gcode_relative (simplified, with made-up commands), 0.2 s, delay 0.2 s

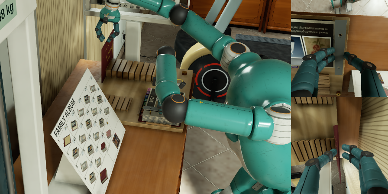R 587 -519 213, 16 -4 -99, 95 -28 16, 11, tips 0 -14 146, 12 14 146, -12 14 146. L 387 -141 86, 0 -1 -100, 29 96 -1, 20, tips 0 19 145, 12 -19 146, -12 -19 147. Base. Camera 691 1389 1104, -13 -84 -53, -99 12 5

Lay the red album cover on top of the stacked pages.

T1 G91 G1 X0.0 Y0.0 Z0.0 A0.0 B0.0 C0.0 S11.1
T2 G91 G1 X0.0 Y0.0 Z0.0 A0.0 B0.0 C0.0 S5.6
